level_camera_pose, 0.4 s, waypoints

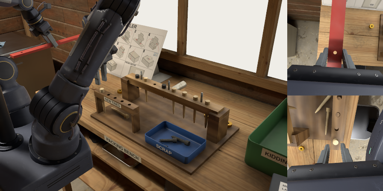R -188 478 1007, 0 100 1, -56 0 -83, 28. L -437 399 1249, 29 91 31, 72 0 -69, 36. Base. Camera 1492, -2 48 88, 100 4 0
R453619502500600501444500417028 L391600562529591531572500431036 B500500500

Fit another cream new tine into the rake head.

R453629501500600500445500417028 L391600562529591531572500431024
